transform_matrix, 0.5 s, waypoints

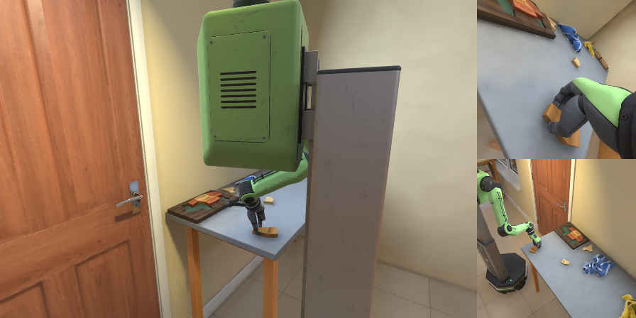R 165 -464 901, -20 1 -98, 13 -99 -4, 31, tips 15 25 124, 24 70 125, 6 71 125, -10 40 62. Base. Camera -77 440 1420, 33 -92 -23, -94 -33 -2
matrix: 0.971 0.133 -0.196 0.165 0.138 -0.990 0.012 -0.464 -0.193 -0.039 -0.980 0.901; gripper: 0.031; thumb: 0.015 0.025 0.124; index: 0.024 0.070 0.125; middle: 0.006 0.071 0.125; ring: -0.010 0.040 0.062
base: 0.000 0.000 0.000

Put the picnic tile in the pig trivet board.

matrix: 0.966 0.216 -0.144 0.185 0.210 -0.976 -0.050 -0.474 -0.152 0.018 -0.988 0.943; gripper: 0.016; thumb: 0.018 0.054 0.114; index: 0.022 0.056 0.121; middle: 0.006 0.056 0.120; ring: -0.010 0.042 0.057
